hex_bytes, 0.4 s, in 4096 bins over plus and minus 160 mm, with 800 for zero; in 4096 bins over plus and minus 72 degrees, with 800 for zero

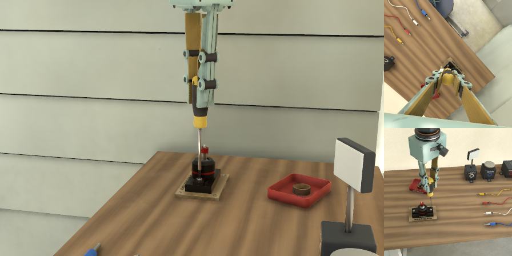R 16 174 947, 0 100 0, -43 0 90, 30. Camera 1234, 0 25 97, 100 0 0

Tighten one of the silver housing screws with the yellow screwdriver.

8078058068047FC41EE14
